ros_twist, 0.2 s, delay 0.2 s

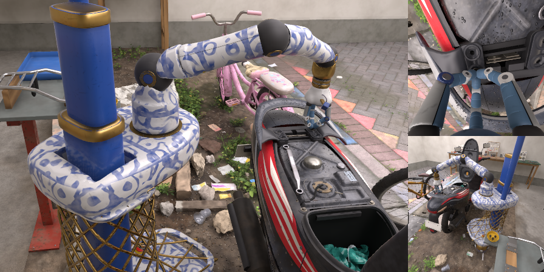R 533 -300 55, 0 1 -100, -17 99 1, 0, tips 0 -7 143, 7 5 143, -7 5 144. Base. Camera -697 -799 705, 68 55 -49, 64 -77 3

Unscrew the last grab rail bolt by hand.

twist: {linear: {x: 0.000, y: 0.000, z: 0.000}, angular: {x: -0.01, y: -0.01, z: 0.69}}
gripper: {position: 0.000}
thumb: {thumb_x: 0.000, thumb_y: 0.000, thumb_z: 0.000}
index: {index_x: 0.000, index_y: 0.000, index_z: 0.000}
middle: {middle_x: 0.000, middle_y: 0.000, middle_z: 0.000}
cmd_vel: {linear: {x: 0.000, y: 0.000}, angular: {z: 0.00}}
